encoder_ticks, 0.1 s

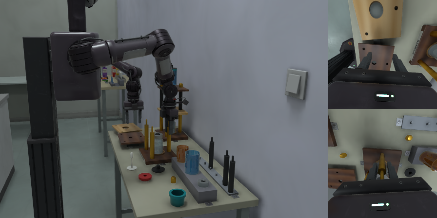R joints 102 -7 -128 79 -52 19 -11, 473 56 133, 0 0 -100, 16 -99 0, 28. L joints 96 79 -124 119 -65 -12 38, 342 346 112, 0 0 -100, 100 1 0, 61. Torso joints 761. Base. Camera 56 -1367 602, 26 94 -23, 97 -26 1
3210,1963,588,2942,1451,2262,1924,28,3143,2946,642,3403,1309,1909,2478,61,761,0,0,2048

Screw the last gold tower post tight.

3217,1958,579,2944,1462,2271,1597,28,3143,2947,642,3404,1308,1909,2478,61,760,0,0,2048
